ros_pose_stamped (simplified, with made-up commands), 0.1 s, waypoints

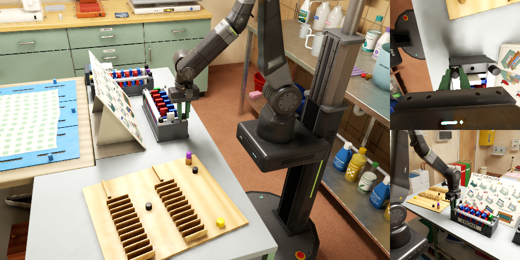R 415 -114 945, 0 0 -100, 100 2 0, 19. Base. Camera 730 931 1630, -27 -78 -57, -95 31 3
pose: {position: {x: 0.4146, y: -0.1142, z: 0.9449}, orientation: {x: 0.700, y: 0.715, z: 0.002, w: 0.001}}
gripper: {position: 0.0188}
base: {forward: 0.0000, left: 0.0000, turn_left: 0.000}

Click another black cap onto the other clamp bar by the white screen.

pose: {position: {x: 0.4153, y: -0.1137, z: 0.9455}, orientation: {x: 0.700, y: 0.715, z: 0.001, w: -0.001}}
gripper: {position: 0.0000}
base: {forward: 0.0005, left: 0.0005, turn_left: -0.001}
